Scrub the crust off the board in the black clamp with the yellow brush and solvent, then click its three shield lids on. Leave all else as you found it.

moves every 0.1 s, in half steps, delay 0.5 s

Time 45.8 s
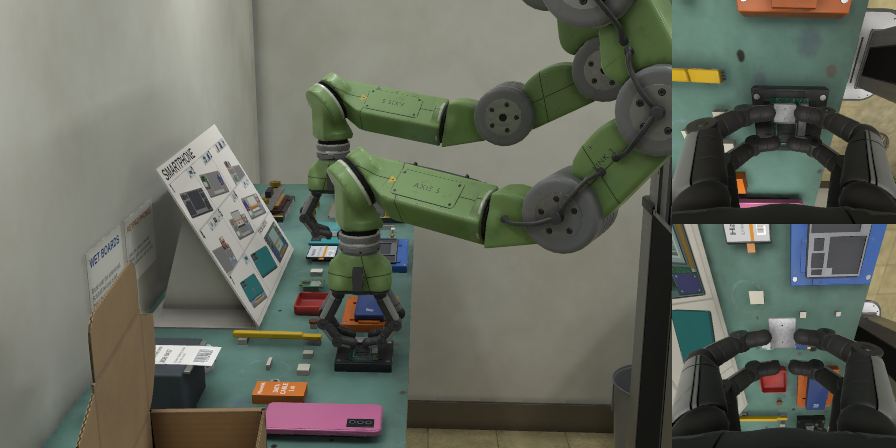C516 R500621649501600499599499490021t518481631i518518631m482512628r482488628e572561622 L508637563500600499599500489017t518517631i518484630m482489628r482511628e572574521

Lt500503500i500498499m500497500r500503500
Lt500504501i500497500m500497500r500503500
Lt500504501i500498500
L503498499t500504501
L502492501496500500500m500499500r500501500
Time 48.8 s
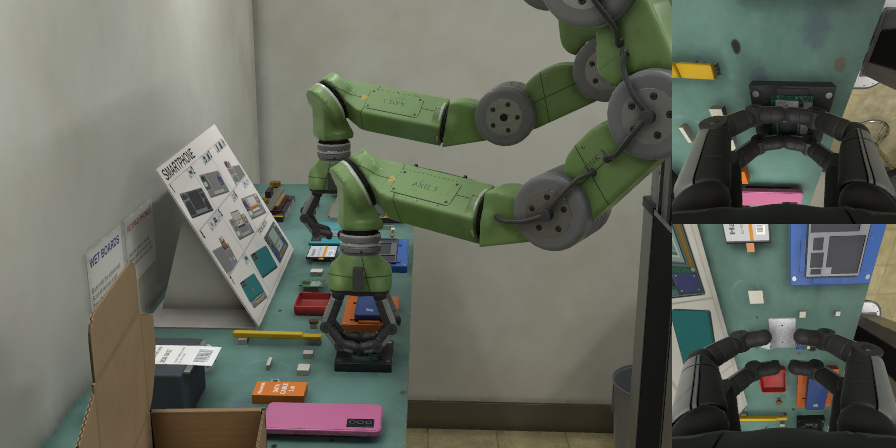C516 R500621648500600499599499490021t518481631i518518631m482512628r482488628e571561622 L507638562498599488599501489000t518507627i518494627m482495631r482506630e570574523

R509508402 L502470494m500512492
R511506398 L490456487500500500500t500502500i500501498m500504496r500496496
R511506398 L475454472503500499500t500515502i500487501m500488500r500512500
R509508397 L454464450504500500500t500523502i500476502m500476500r500523500
R509510397 L438474432504500500500t500521502i500477502m500476501r500523501
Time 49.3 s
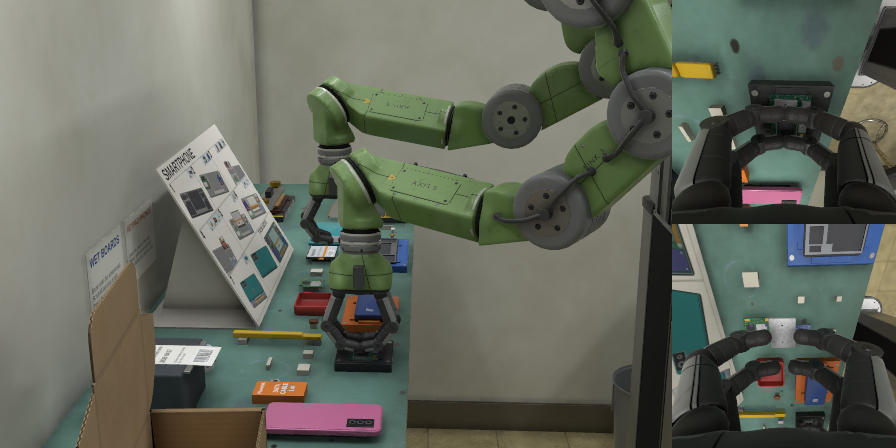C516 R500622637501600500599499490021t518481631i518518631m482512628r482488628e575562619 L508637562498599486599500489000t518506629i518494629m482495631r482506631e570574523

R507510398e502504496 L434480420506500501500e476506496
R507510398 L442482412506500501500m500493500
R508510399 L456482405504500500500
R508508399 L468482402504500500500
R511508398 L480484395504500500500t500500499
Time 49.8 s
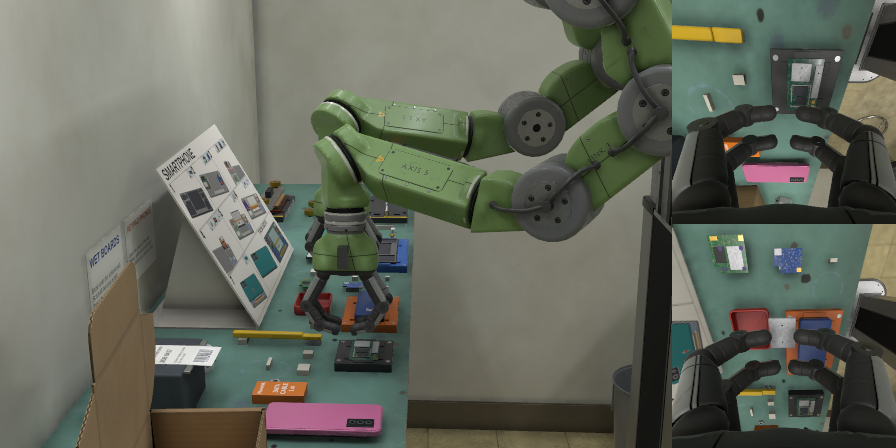C516 R503624610500600500599500490021t518481631i518518631m482512628r482488628e579565616 L498627552499599489599500489034t518526631i518476631m482476631r482523631e567571523

R509508397 L489484393504500500500
R508508399 L497486396504500500500
R507510403499502502500 L501488402504500502500
R507516414 L501490422502500501500
R507524429 L501492446500498500500
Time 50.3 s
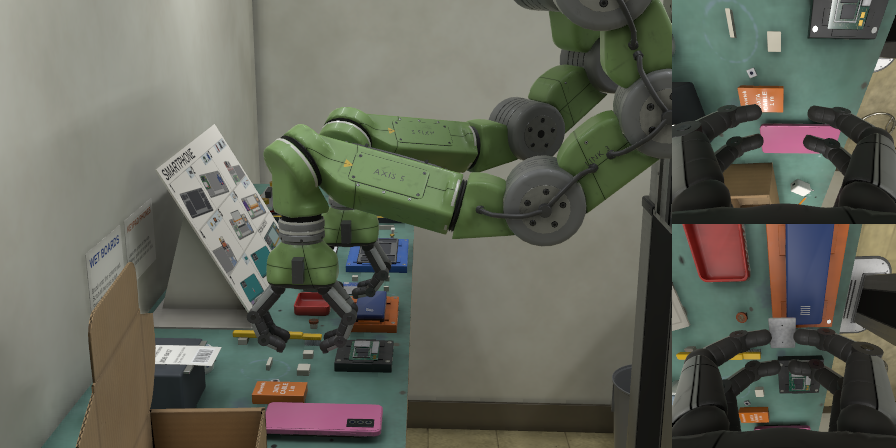C516 R505627582501600500599499490021t518481631i518518631m482512628r482488628e576566612 L487623526500600496599500489045t518531631i518470631m482470631r482530631e563571520

R504530454 L500494474
R502532475
R501520492
L503498503
hold
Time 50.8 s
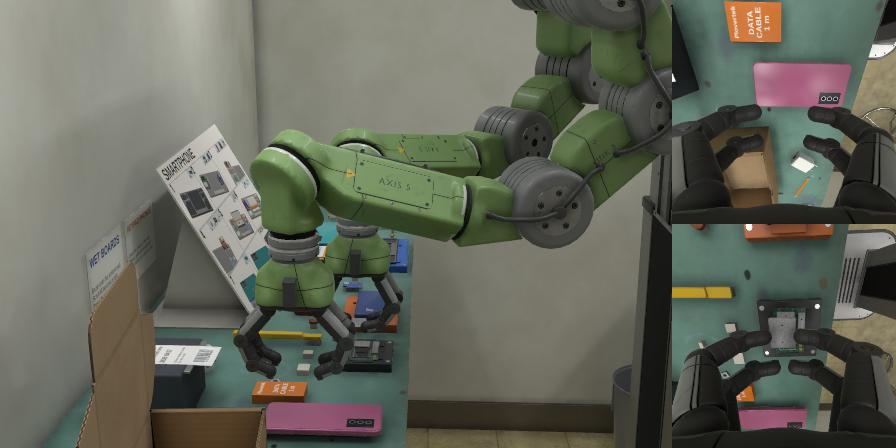C516 R507631558500600501599500489021t518481631i518518631m482512628r482488628e569569604 L487620503500600500599500489045t518531631i518470631m482470631r482530631e562570516

hold
hold
hold
hold
R501500503
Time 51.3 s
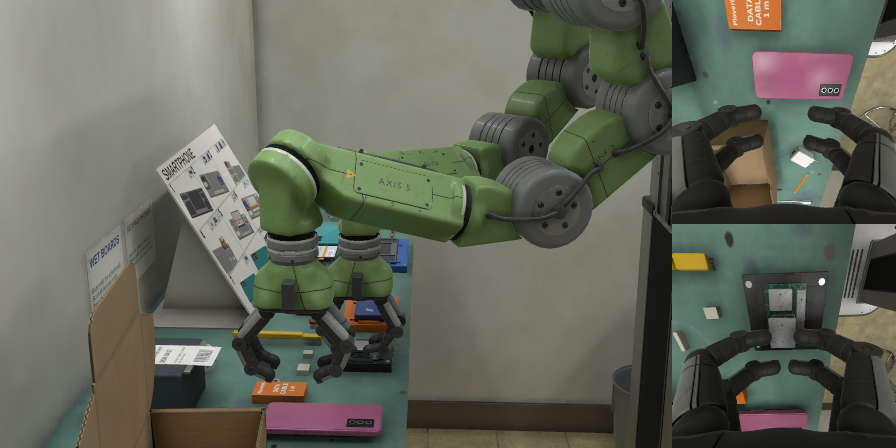C516 R508636554500600500599500489021t518481631i518518631m482512628r482488628e568570602 L487620502500600499599500490045t518531631i518470631m482470631r482530631e562570515

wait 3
R503502503500498500500
R503504503 L501498503
R503506503
R504508502
R502508501
R502506501t500503499i500496498
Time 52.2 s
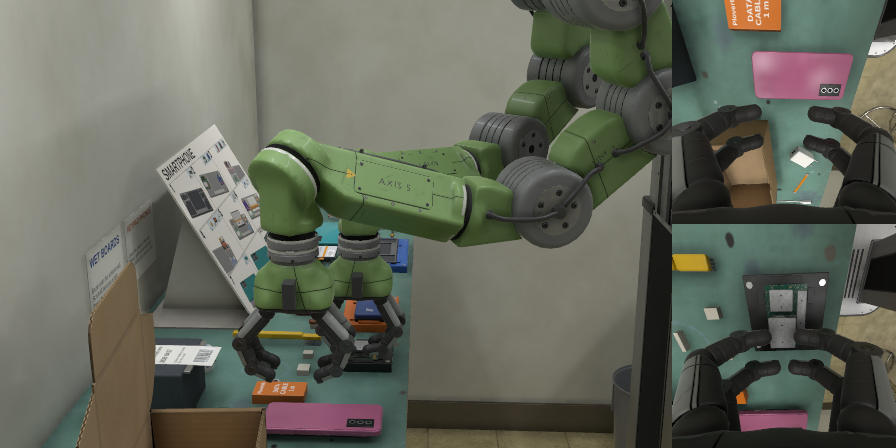C516 R508636555500600500599500490021t518481631i518518631m482512628r482488628e568570602 L487620502500600499599500490045t518531631i518470631m482470631r482530631e562570515

Rt500501500i500498499
Rt500499500i500501500m500501500r500499500
Rt500498500m500502500r500498500
Rt500497500i500502500m500503500r500497500
Rt500497500i500503500m500503500r500497500
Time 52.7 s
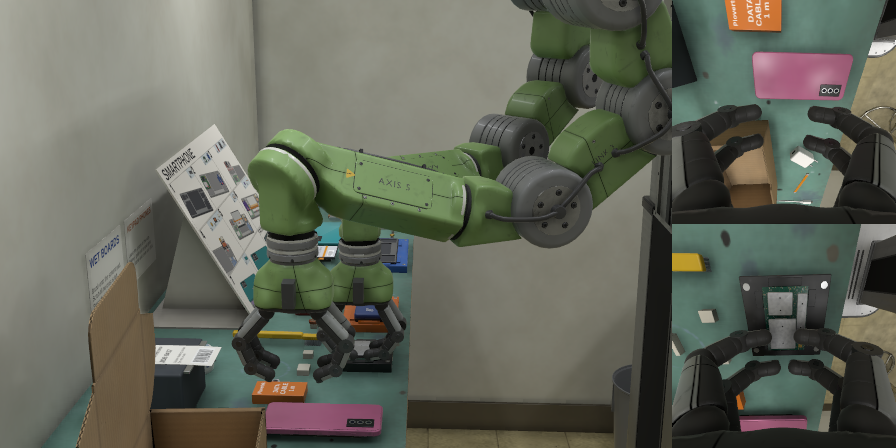C516 R508638555500600500599500490021t518481631i518518631m482512628r482488628e568571602 L486619502500600499599500490045t518531631i518470631m482470631r482530631e562570515

Rt500497500i500505500m500503500r500497500
hold
R502498501i500504501m500502500r500498500
R502492501494500499500i500503501
R502486501488500502500t500507500i500499501m500500503r500500503
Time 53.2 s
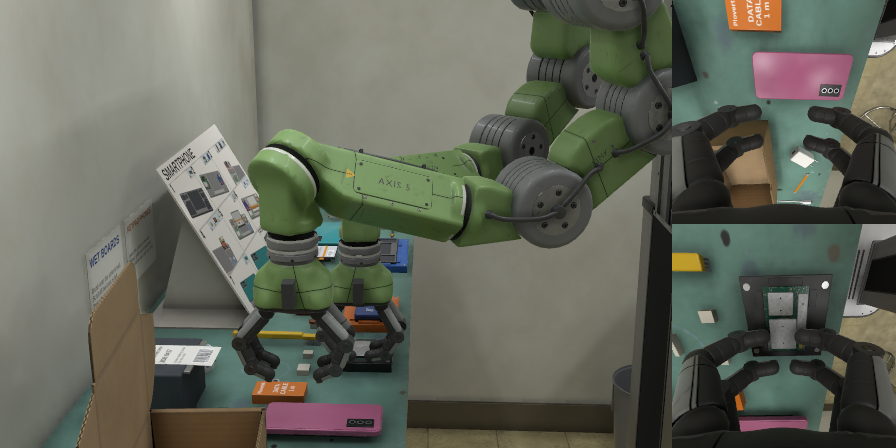C516 R508638555500600500599500490025t518478631i518519630m482514628r482486628e568571602 L486620502500600499599500490045t518531631i518470631m482470631r482530631e561570515

R501486503483500504500t500509500i500495500m500498502r500502502
R502490501480500502500m500497502r500503502
R502496501485500500500t500505499i500494499m500495500r500505500
R502500501t500503500i500495500m500495500r500505500
R502504501t500503500i500495500m500495500r500505500
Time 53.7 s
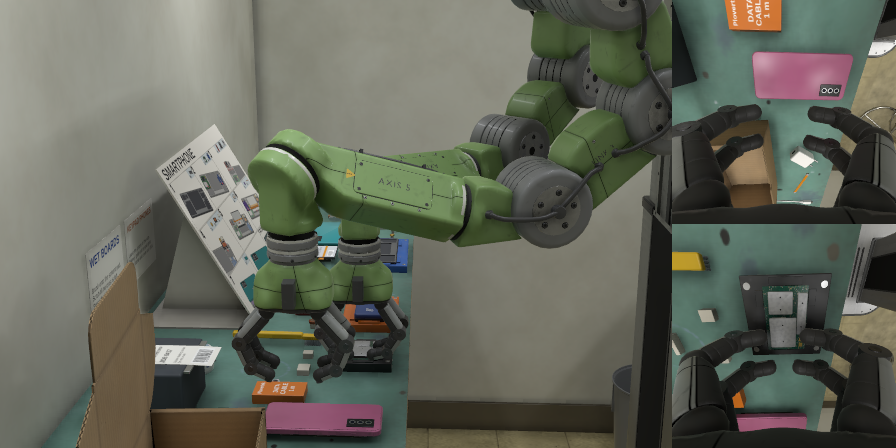C516 R508637555500600497599500490032t518476631i518524631m482517628r482483628e569571603 L486620502500600500599500490045t518531631i518470631m482470631r482530631e562570515

R502506501t500503500i500495500m500495500r500505500
R502508501t500503500i500495500m500495500r500505500
R502512501t500504500i500495500m500495500r500505500
R502514501t500504500i500495500m500496500r500504500 L504498502
R504520502i500495501 Le496506500
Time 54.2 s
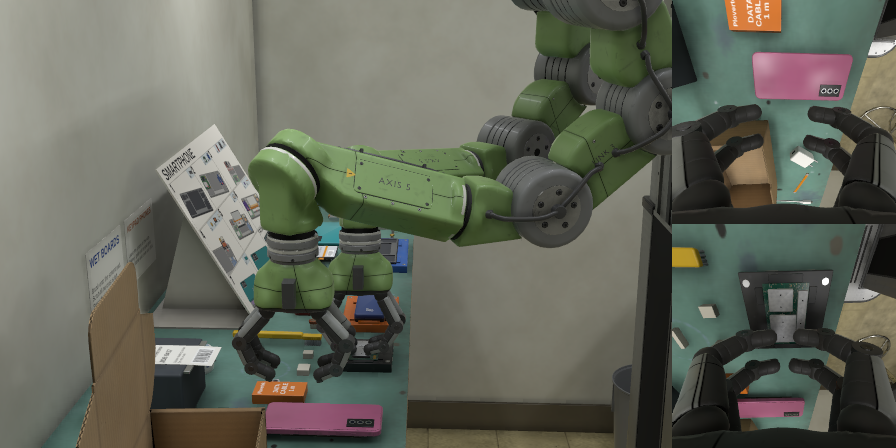C516 R508636554499599486599499490013t518487631i518516631m482511631r482489631e572572606 L486619502500600499599500490045t518531631i518470631m482470631r482530631e561570515

R506526502500500500500t500503501i500496501
R505532504
hold
Rt500502502
hold
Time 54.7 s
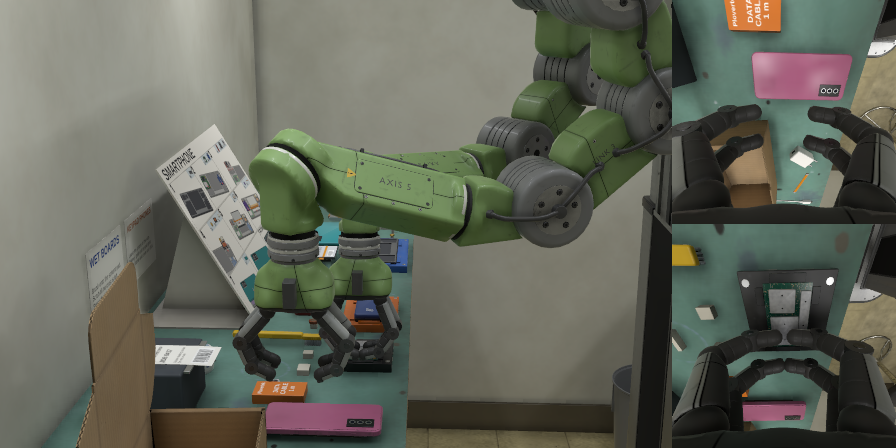C516 R507638554499599486599500490002t518492629i518510629m482507632r482493632e571573606 L487619502500600499599500490045t518531631i518470631m482470631r482530631e562571515

Ri500502502
Rt500498502i500501502
Rt500500501i500496500m500493496r500507496
R507526503t500502499i500491498m500489493r500511493
R507514503t500504499i500489497m500486491r500514491
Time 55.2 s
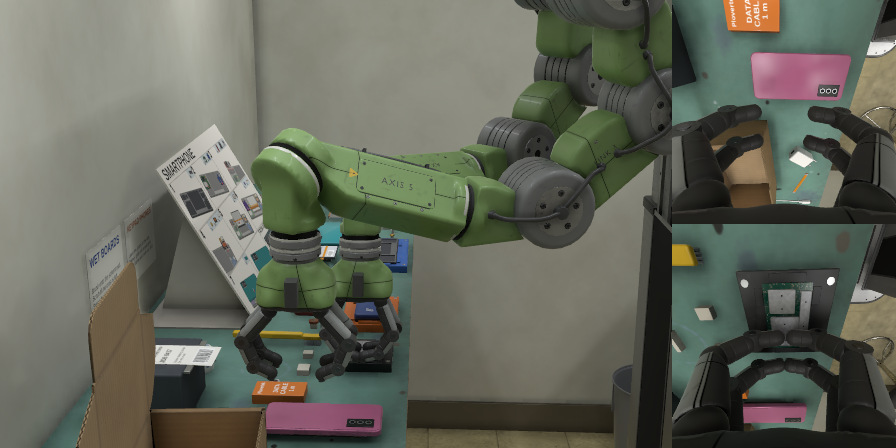C516 R507638554498599487599501490000t518494629i518510628m482507632r482493632e571573606 L487619502499600499599501490045t518531631i518470631m482470631r482530631e562571515

R507498505
R505482504
R503464503m500488492r500512492
R502446512502500501500t500497500i500501499m500496495r500504495
R501438524506500501500t500485503i500514502m500512499r500488499e497470501 Le500502500
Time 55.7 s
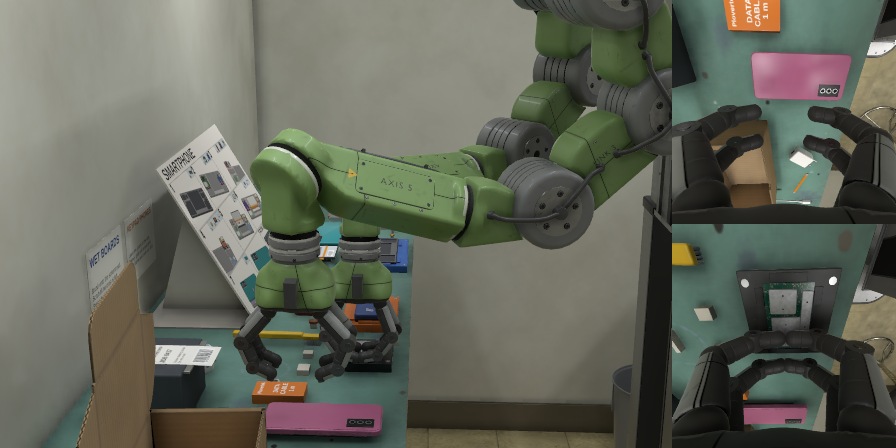C516 R507639554498599487599500490000t518495626i518507626m482506631r482494631e571573606 L487619502500600499599500490045t518531631i518470631m482470631r482530631e561571515

R495438548510500498500t500477504i500523503m500523500r500477500
R490444570512500497500t500479502i500522503m500523502r500477502
R487452581512500498500m500516501r500484501
R487458581512500498500
R491466566512500498500i500502500
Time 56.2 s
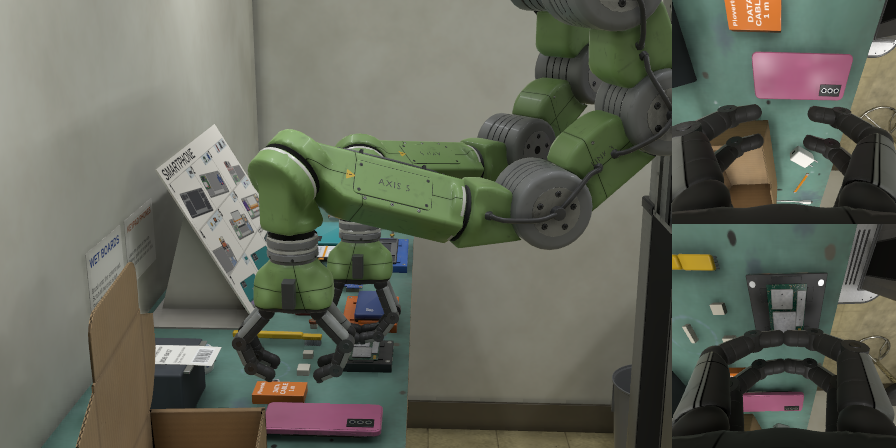C516 R507628557498599489599500490003t518490629i518509628m482507629r482493629e572569607 L487619502500600499599500490045t518531631i518470631m482470631r482530631e562571515

R496476546
R499488523504500500500
hold
hold
hold
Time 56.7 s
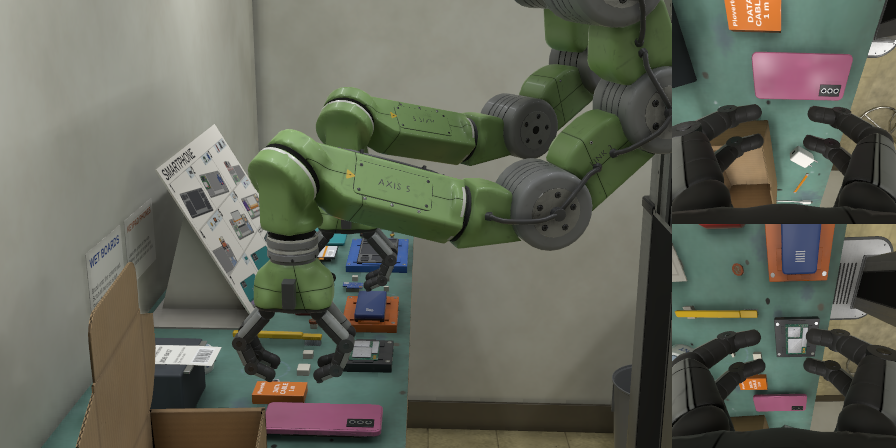C516 R504616575500600497599500490045t518469631i518530631m482530631r482470631e573564610 L487619502500600500599500490045t518531631i518470631m482470631r482530631e561571515

hold
hold
hold
hold
R502500501
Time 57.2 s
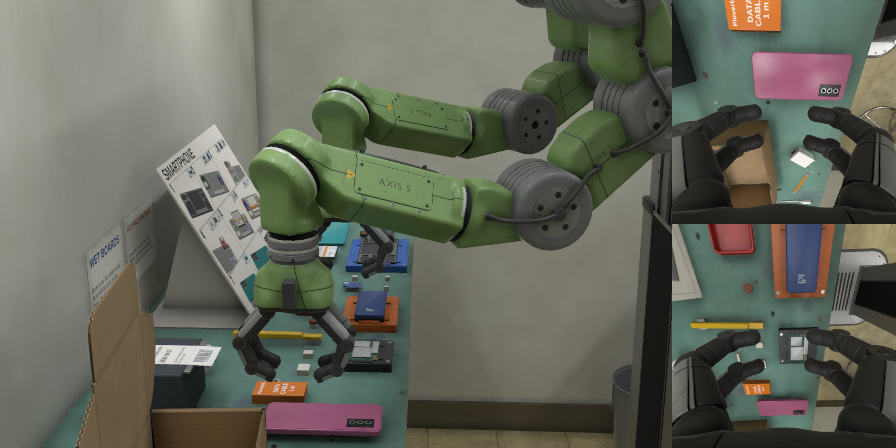C516 R503614579500600500599500490045t518469631i518530631m482530631r482470631e573562610 L487619502500600499599500490045t518531631i518470631m482470631r482530631e562571515

hold
hold
hold
hold
hold
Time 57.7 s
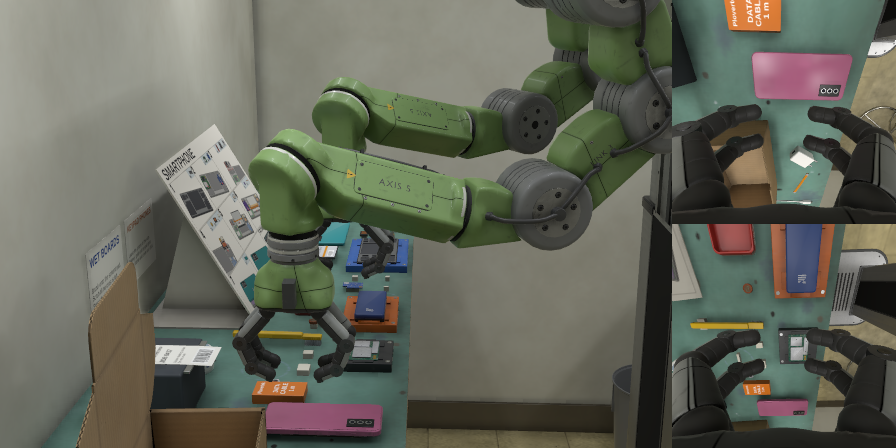C516 R504614579500600500599500490045t518469631i518530631m482530631r482470631e573562610 L487619502500600499599500490045t518531631i518470631m482470631r482530631e562571515

hold
hold
hold
hold
hold
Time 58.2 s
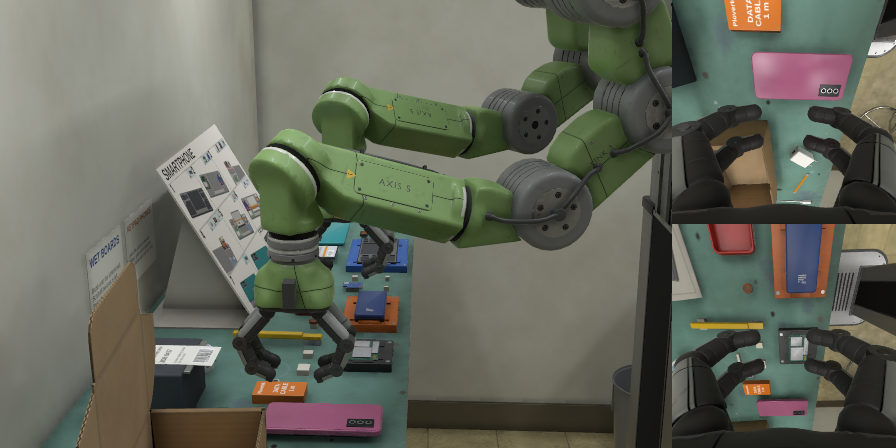C516 R503614579500600500599500490045t518469631i518530631m482530631r482470631e573562610 L487619502500600499599500490045t518531631i518470631m482470631r482530631e562571515

done
